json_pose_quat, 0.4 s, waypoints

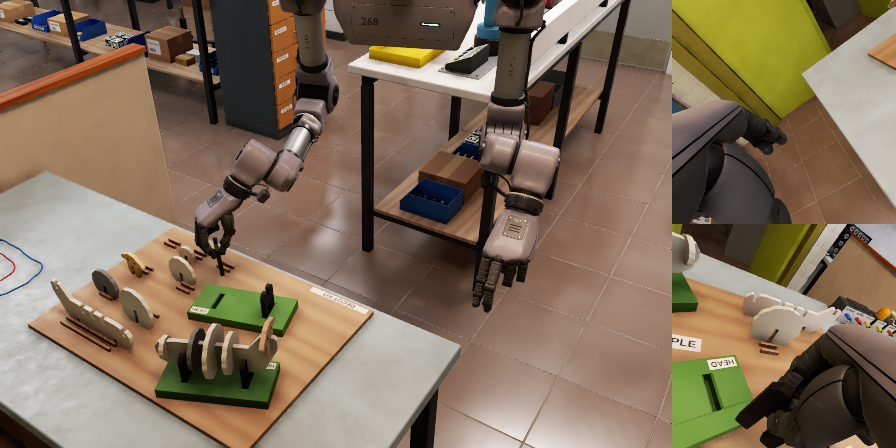R 325 -356 119, 8 0 -100, 63 -78 5, 3, tips 15 39 124, 21 57 125, 5 55 125, -12 42 56, -28 40 51. L 445 241 231, 5 -1 -100, -96 26 -5, 96, tips 15 12 123, 26 -105 124, 5 -106 125, -11 -40 66, -27 -38 60. Base. Camera 1378 227 983, -79 -23 -56, -26 96 -3
{"right": {"position": [0.325, -0.356, 0.119], "rotation": [0.015, 0.942, 0.334, 0.038], "gripper": 0.003, "thumb": [0.015, 0.039, 0.124], "index": [0.021, 0.057, 0.125], "middle": [0.005, 0.055, 0.125], "ring": [-0.012, 0.042, 0.056], "little": [-0.028, 0.040, 0.051]}, "left": {"position": [0.445, 0.241, 0.231], "rotation": [0.016, -0.609, 0.793, -0.019], "gripper": 0.096, "thumb": [0.015, 0.012, 0.123], "index": [0.026, -0.105, 0.124], "middle": [0.005, -0.106, 0.125], "ring": [-0.011, -0.040, 0.066], "little": [-0.027, -0.038, 0.060]}, "base": [0.000, 0.000, 0.000]}

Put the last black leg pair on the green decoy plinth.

{"right": {"position": [0.369, -0.345, 0.119], "rotation": [0.020, 0.987, 0.155, 0.046], "gripper": 0.000, "thumb": [0.020, 0.074, 0.105], "index": [0.019, 0.039, 0.117], "middle": [0.005, 0.036, 0.114], "little": [-0.027, 0.040, 0.051]}, "left": {"rotation": [0.015, -0.609, 0.793, -0.019], "ring": [-0.011, -0.039, 0.067]}}
